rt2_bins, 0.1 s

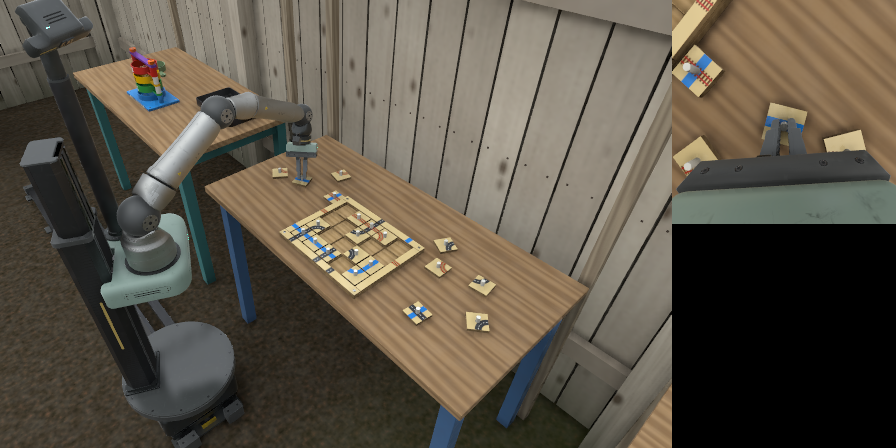R 578 284 813, -12 -32 -94, -94 35 0, 10. Base. Camera 285 -1169 1809, 22 74 -64, 96 -28 0

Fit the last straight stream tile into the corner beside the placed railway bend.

0 129 124 138 128 128 130 254 128 128 128
